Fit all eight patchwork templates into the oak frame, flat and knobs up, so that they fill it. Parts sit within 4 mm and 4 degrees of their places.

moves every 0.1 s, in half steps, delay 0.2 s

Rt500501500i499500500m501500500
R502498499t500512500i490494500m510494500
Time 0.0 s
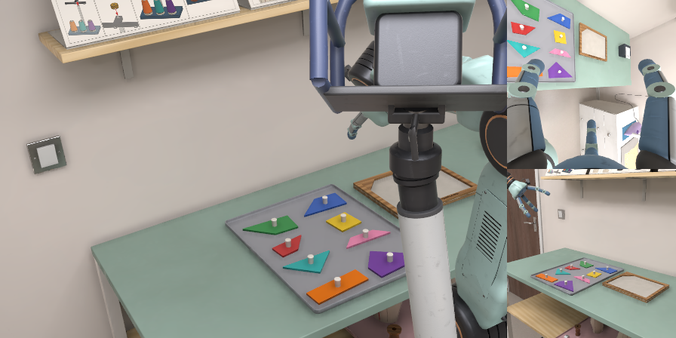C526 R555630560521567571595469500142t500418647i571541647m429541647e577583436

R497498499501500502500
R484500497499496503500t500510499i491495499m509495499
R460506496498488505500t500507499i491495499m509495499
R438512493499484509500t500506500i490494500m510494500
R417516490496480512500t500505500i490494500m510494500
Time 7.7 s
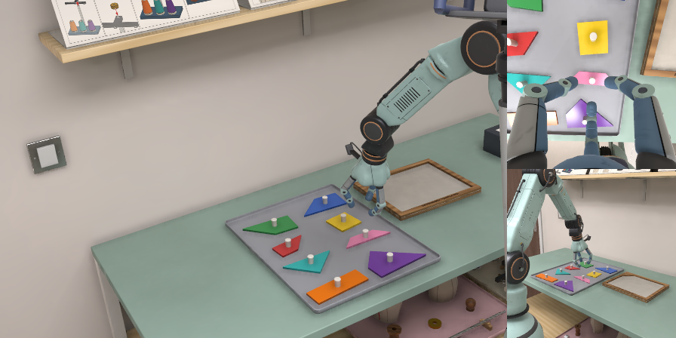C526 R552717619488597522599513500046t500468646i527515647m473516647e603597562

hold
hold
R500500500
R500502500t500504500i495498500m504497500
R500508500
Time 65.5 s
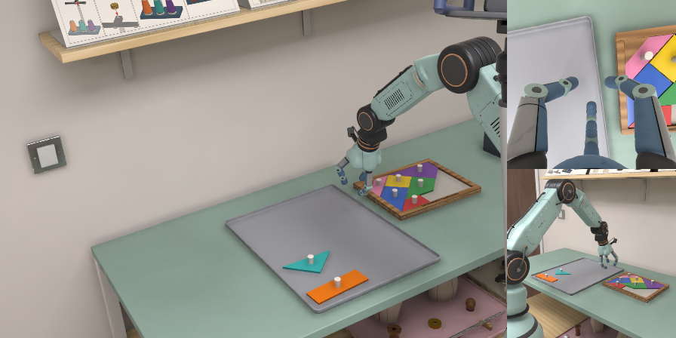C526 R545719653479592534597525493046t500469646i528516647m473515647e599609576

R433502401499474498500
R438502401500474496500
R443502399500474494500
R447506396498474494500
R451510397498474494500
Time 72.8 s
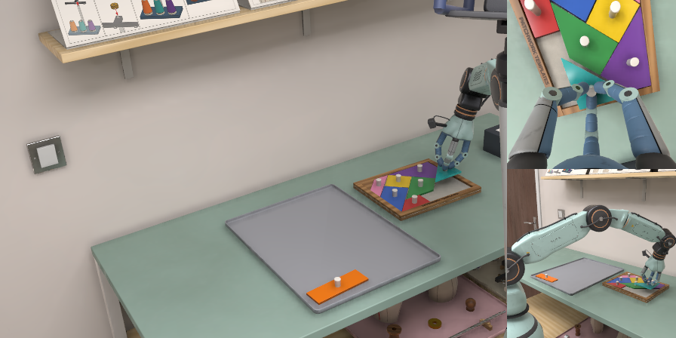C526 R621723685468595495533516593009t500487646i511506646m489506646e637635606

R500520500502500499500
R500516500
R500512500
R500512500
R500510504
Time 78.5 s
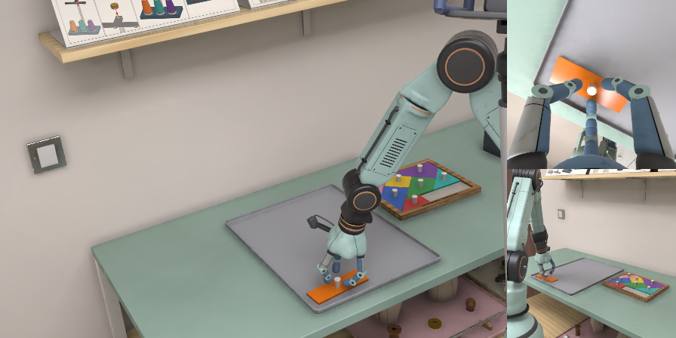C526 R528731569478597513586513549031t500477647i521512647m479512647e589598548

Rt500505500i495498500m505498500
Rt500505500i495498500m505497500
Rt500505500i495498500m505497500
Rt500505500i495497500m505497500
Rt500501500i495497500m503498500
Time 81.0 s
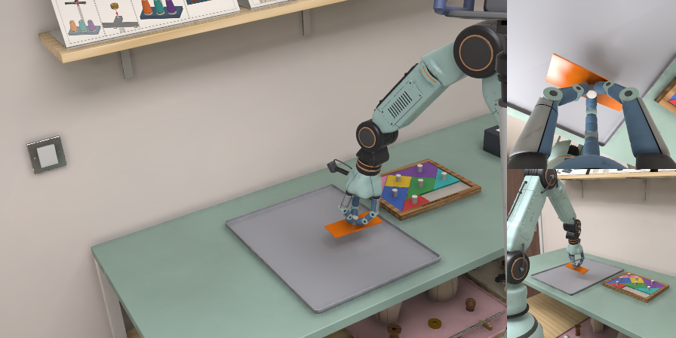C526 R548717616479597513588513545008t500488646i511506645m489506646e604596562

R573500588501502497500i484492490m518489488
R579500586502504499500
R584498582502504499500
R589498578
R594502576499504498500
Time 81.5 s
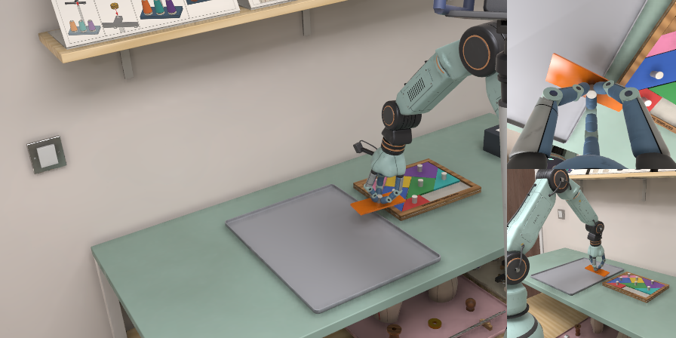C526 R568717640480597513590512542008t500488646i511506645m489506646e611600572

R597502573
R602506569
R604510562501504497500
R604514555
R600514550
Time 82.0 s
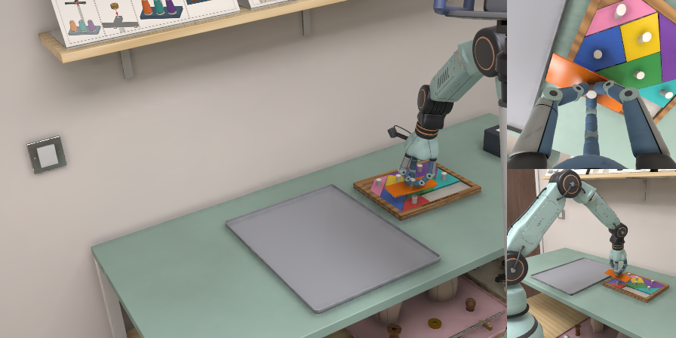C526 R596718659482597513591512540008t500488646i511506645m489506646e621605582

R582514538500502500500
R565514525
R540510515501502497500
R519508506
R505502502
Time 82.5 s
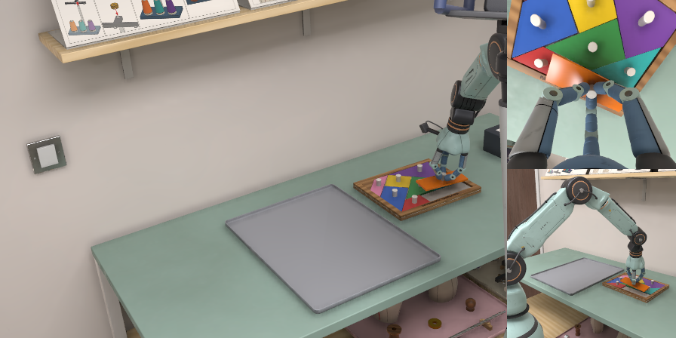C526 R616722668482598513592511538008t500488646i511506645m489506646e629610589

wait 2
R500500500
Ri484493491m518488488
R500502500494500496500
R500504500490500491500
R500510500487498488500
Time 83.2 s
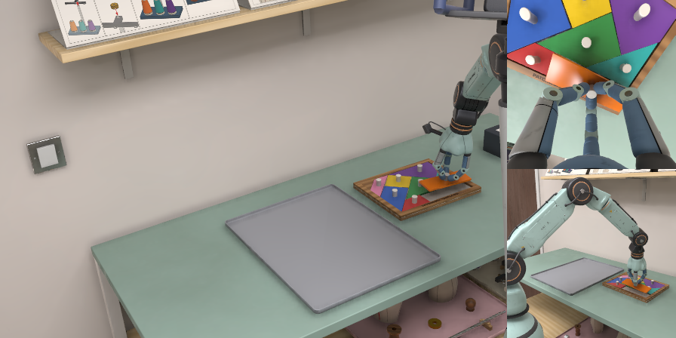C526 R617722668483598513592510538008t500488646i511506645m489506646e629611589

R500512500486498486500
R500516500489498487500i486491491
R500520500493498492500
R500520500497500497500
R500518500m519490488
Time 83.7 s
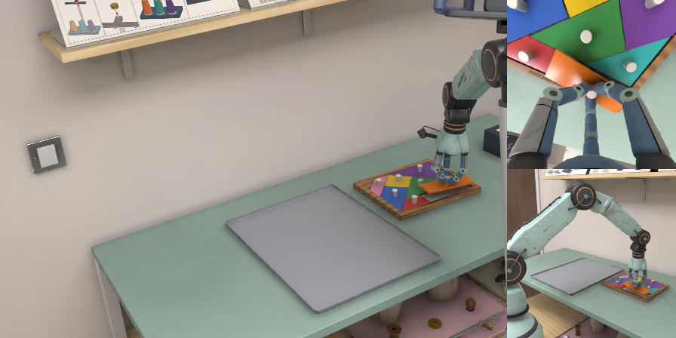C526 R617726668494600502592505539008t500488646i510507645m488505646e626617594

R500512500
R500510500
R500510500
R500512500
R500512500
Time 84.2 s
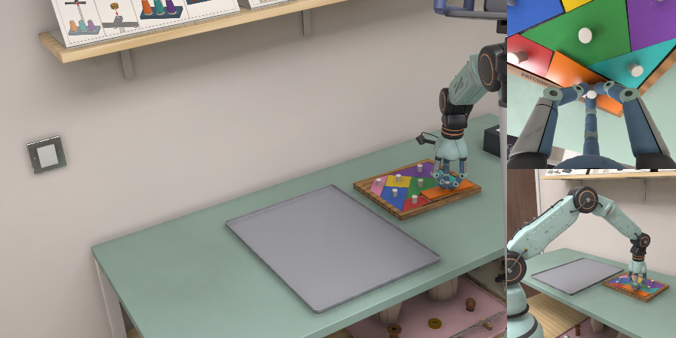C526 R617729668495600501592504539008t500488646i510506645m489505646e626619595

R499514498
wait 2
R500508500t499514492i486492492m518491489
R500502500
R500496500
R500490500
R500488500t499510495i491494496m512494493
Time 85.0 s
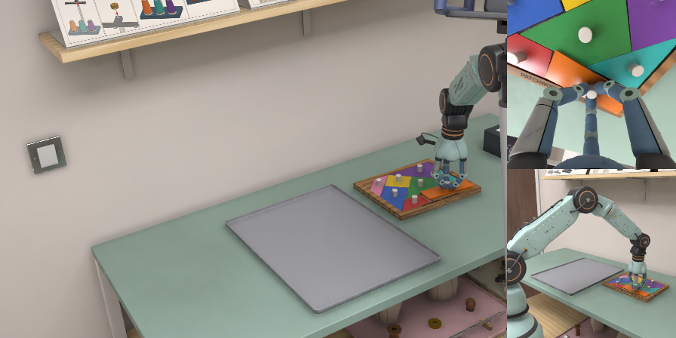C526 R617729668495600501592504539008t500488646i511506645m489505645e626618595

R500492500t499510495
R500496500t499510495i490494495
Rt499510495
hold
hold
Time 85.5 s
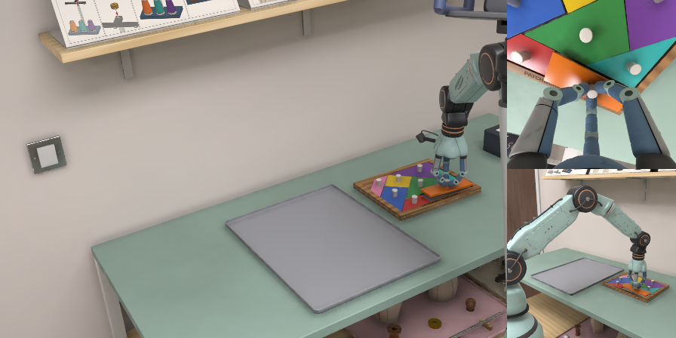C526 R617727668495600501592504539008t500488646i512506646m490506646e626618594

R499502498504498499500
R499506498505494496500
R497502499497494492500
R498498501488496490500
R499500503485498488500
R499506503486500490500
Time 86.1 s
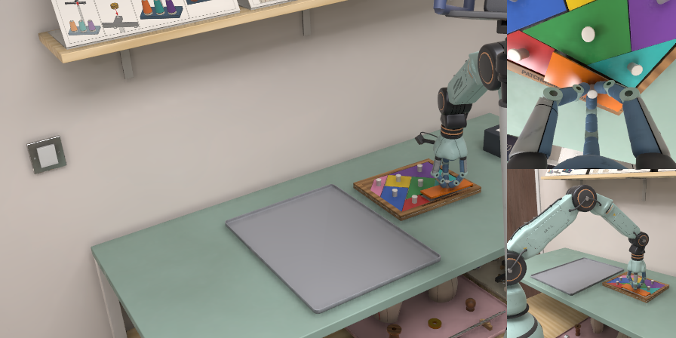C526 R617728668499600500591501542008t500488646i512506646m490506646e625619595

R499508503
R500508500497500499500
R500506500
R499504503
R498502505
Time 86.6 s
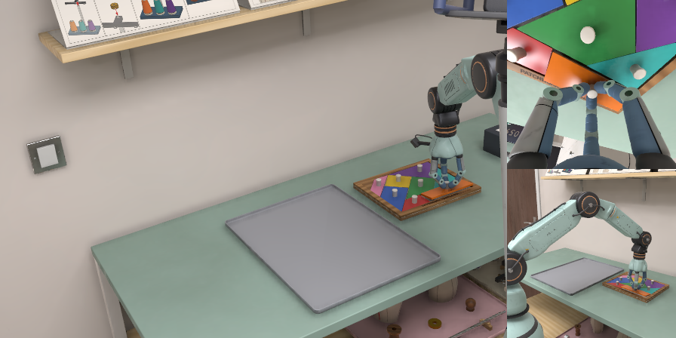C526 R617729668504600492591500542008t500488646i512506646m490506646e624624598

R498500505501500502500
R500500500508500504500
R502504495515500507500t499510495i488494494m512493494
R504506492519500510500
R504504494518500508500t499510495i488493493m513493493
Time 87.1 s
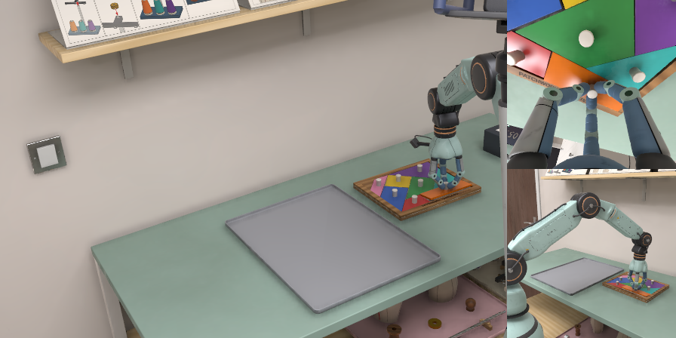C526 R617730669501600498591500542008t500489646i512507646m489506646e624621597

R503502497510500505500
R499502498
Rt499511494m513493492
hold
R500502500
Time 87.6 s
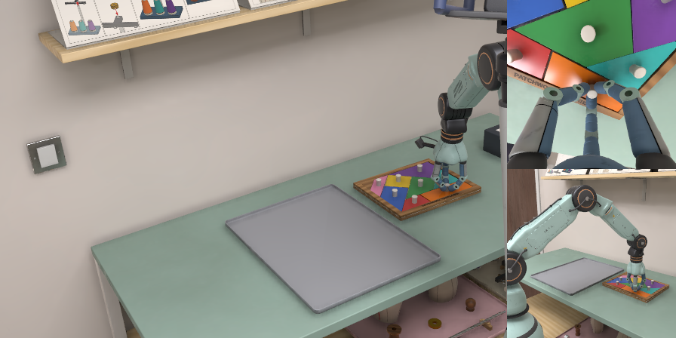C526 R617731668497600506591500542008t500488646i512506646m489506646e625617594

hold
Rt500508496i490495495m510494495
R500500500t500503499i497498499m504498499
Rt500499500i501501500m499501500
R500498500t500497500i503501500m497502500
R500494500t500495500i504502500m496502500
R500474500t500482500i515509500m485509500
R500450500t500473500i523514500m476514500
R497422499503500501500t500478500
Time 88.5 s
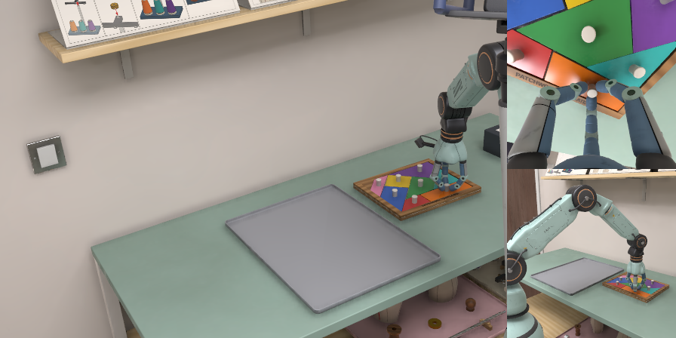C526 R617729668497600506591500542024t500480646i518510647m483510646e625616593

R492400501506498500500t500488500m488507500
R479394501513496501500
R465404502520494503500
R453436500529492504500
R446466503534492505500
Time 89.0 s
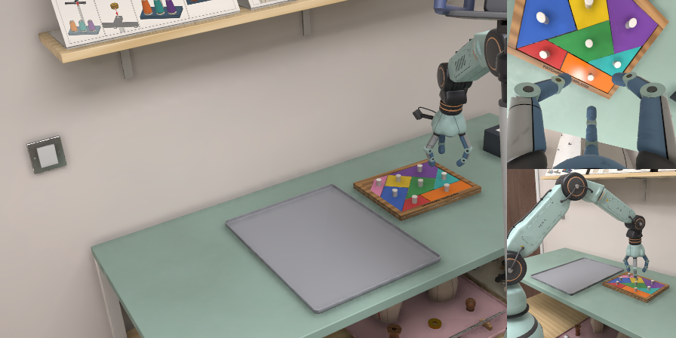C526 R613704669496599516590497544069t500458646i537522647m463521647e625604581

R449488502532492505500
R460498502525492505500
R475502501516494503500
R487502500509498501500
R494500500
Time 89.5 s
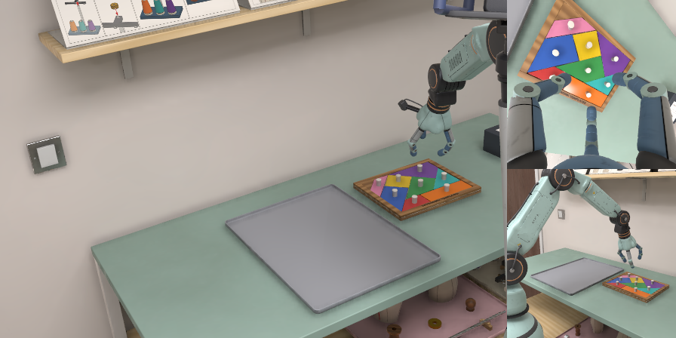C526 R601699670490591540586488549069t500457646i538522647m463521647e622597572

hold
hold
hold
hold
hold
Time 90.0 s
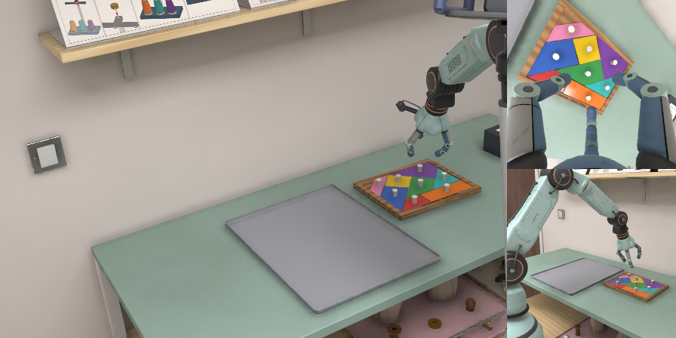C526 R600699670490591541587488549069t500457646i538522647m463521647e622597571

hold
hold
hold
hold
hold
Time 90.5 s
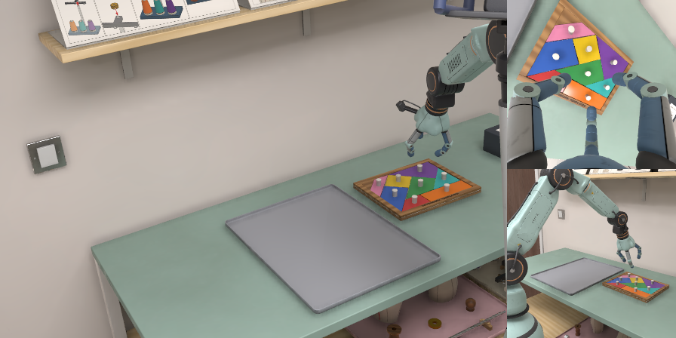C526 R600699670490591541587488549069t500457646i538522647m463521647e622597572

done
